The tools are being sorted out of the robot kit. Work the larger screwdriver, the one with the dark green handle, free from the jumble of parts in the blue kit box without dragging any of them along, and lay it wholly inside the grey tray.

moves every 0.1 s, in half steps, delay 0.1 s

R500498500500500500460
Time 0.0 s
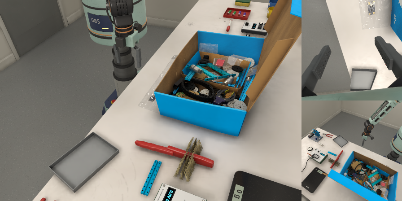C541 R469644469500600500590500457080e455511528

R518492489498512498460
R547482471493532493460
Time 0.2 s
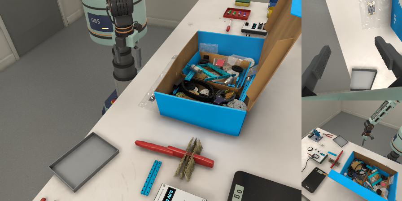C541 R469644469500600500590500457080e455511528

R573472452490552490500
R587468442488562489460
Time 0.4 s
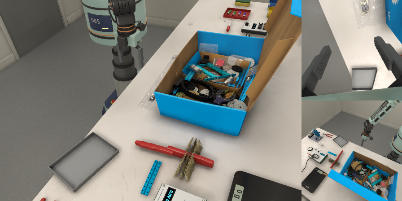C541 R473642466503600498585497447071e457511529

R590464439488564487460
R590464439486564487466
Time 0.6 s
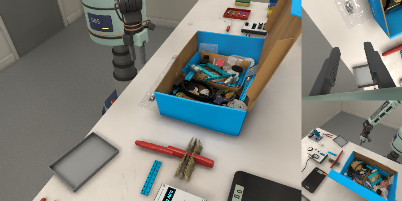C541 R479640462504600495576493435040e461512529

R590464439486564487500
R590464441486566487500
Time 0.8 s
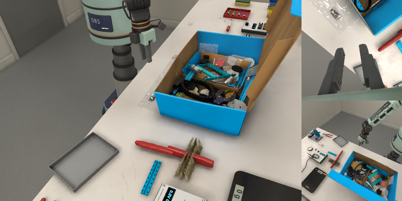C541 R489636455507599488557486419012e466513530

R590464441486566487500
R588464440486564487500
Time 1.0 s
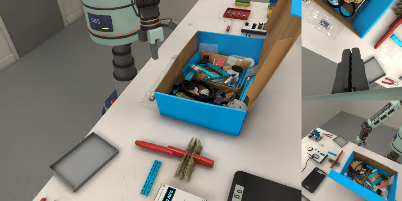C541 R495634451508598484543482412002e472514531

R586462438486564487500
R586464438488564487500
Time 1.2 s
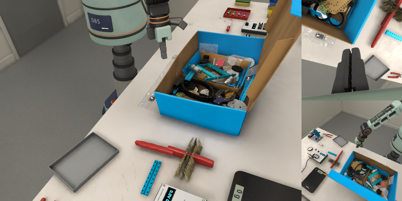C541 R503630446508597479524477406002e479517533

R586464438486566487500
R586464440486566487500
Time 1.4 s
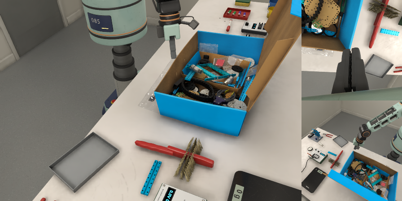C541 R513626439507596473499473404002e485521534

R579466444488562489500
R571470451490554490500
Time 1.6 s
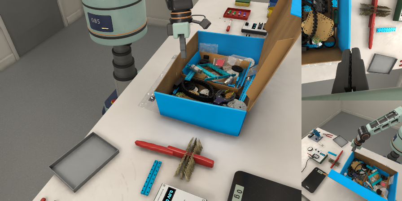C541 R521623433504594467478469408002e492526535

R550478465491538492500
R526488481
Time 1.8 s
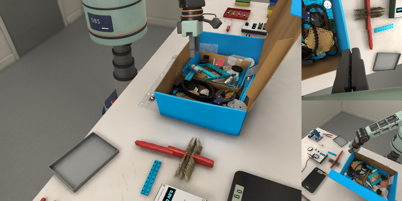C541 R526621430502594465466468412002e497533535

hold
hold
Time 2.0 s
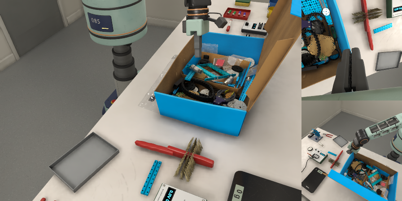C541 R529620427500593463457467416002e499536535

hold
hold
R500498502500502500500
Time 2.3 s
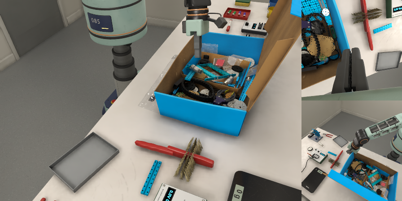C541 R529620427501593463457467416002e499536535

hold
R500506502e500506500
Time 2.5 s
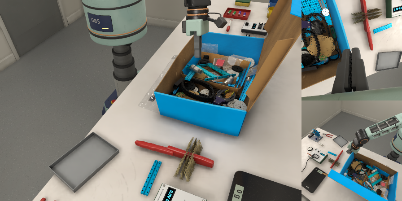C541 R529620427500593463457467416002e499536535

R500518500e498516500
R498532500e498532500
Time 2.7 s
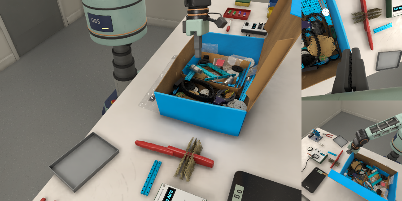C541 R529620427500593463457467416002e499536535

R500544500e500544500
R500556502e500552500
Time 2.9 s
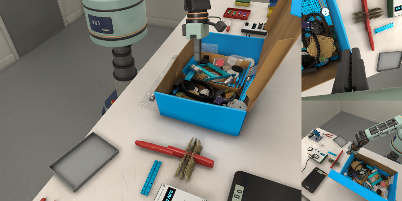C541 R529624427500593463457467416002e499539535

R500558502e502554500
R500556500e500552500
